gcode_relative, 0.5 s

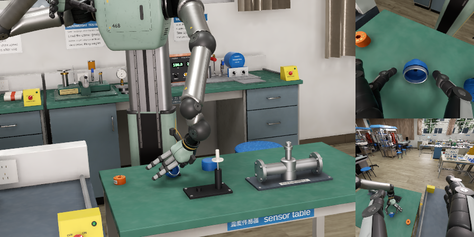R 508 -79 1427, 68 67 -29, 71 -70 7, 126, tips 0 -75 145, 23 74 147, 0 74 147, -23 74 147. L 476 242 840, -42 -54 -73, -79 62 0, 78, tips 0 48 145, 23 -102 129, 0 -47 147, -23 -103 129. Base. Camera 2204 686 1437, -95 -23 -23, -22 97 -5

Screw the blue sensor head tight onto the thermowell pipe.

T2 G91 G1 X-2.6 Y-2.7 Z-3.7 A-0.3 B0.5 C0.0 S77.8
